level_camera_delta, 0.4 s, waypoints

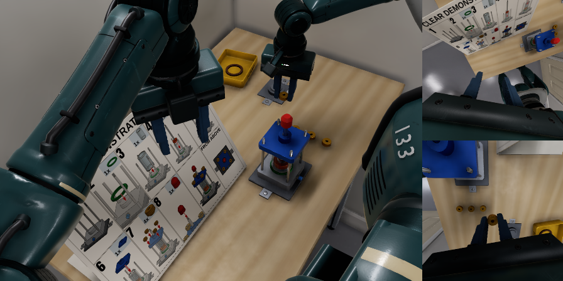R 133 661 704, -1 100 0, -93 -1 37, 21. L -64 406 353, 0 100 1, 94 0 34, 44. Base. Camera 794, -5 76 65, 100 6 0

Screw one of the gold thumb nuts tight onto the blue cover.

R479461416502397500479 L500500500
